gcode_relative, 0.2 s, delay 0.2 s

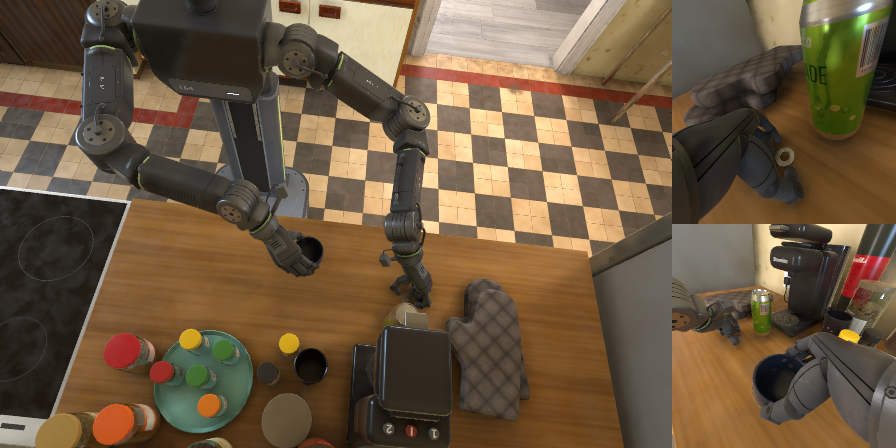R 495 289 110, -26 51 -82, 89 46 0, 60, tips 12 3 104, 18 76 105, 3 76 105, -10 73 102, -24 72 92. L 548 537 -1, 38 -20 -90, -48 -88 0, 23, tips 14 -15 91, 13 -64 91, 5 -37 62, -8 -34 56, -18 -33 50. Camera 826 325 962, -43 2 -90, -10 99 7

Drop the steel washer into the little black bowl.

T1 G91 G1 X0.0 Y0.0 Z0.0 A0.0 B0.0 C0.0 S45.9
T2 G91 G1 X0.0 Y0.0 Z0.0 A0.0 B0.0 C0.0 S14.8
T2 M100 (index) 0.3 3.6 0.1
